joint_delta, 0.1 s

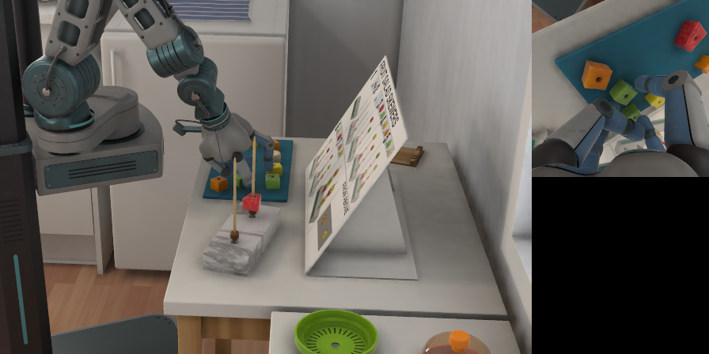R joints 129 -93 13 140 -23 11 -27, 288 -210 35, 42 17 -89, 91 -6 42, 4, tips 0 29 121, 40 0 158, 0 51 158, -14 0 157. Torso joints 542. Base. Camera -301 -1711 810, 35 83 -43, 92 -38 2

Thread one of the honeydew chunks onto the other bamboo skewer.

R498501512503502486495501i500500500m500500500r500500500 B500500500
